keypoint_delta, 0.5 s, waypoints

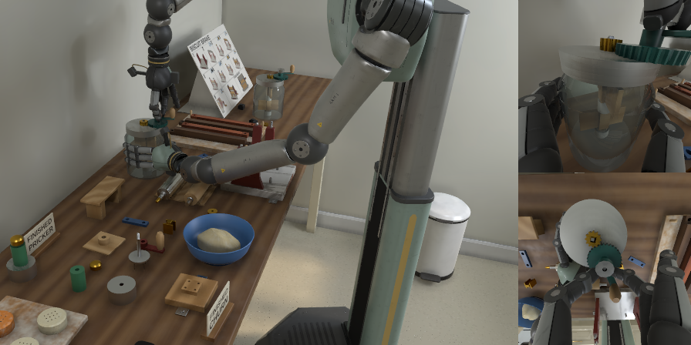R -255 599 1468, 0 100 1, 20 -1 98, 15, tips 0 -17 143, 23 85 143, 0 16 146, -23 85 142. L -296 705 1456, -68 9 72, 73 -2 69, 114, tips 0 67 146, 23 -64 147, 0 -65 147, -23 -65 147. Base. Camera 792, 3 47 88, 100 -6 0

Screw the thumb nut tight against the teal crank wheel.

R497501501497501496498501504t500496500i500500500m500503500r500500500 L502502499489500490511498510t500475504i500514502m500514503r500511502 B500500500
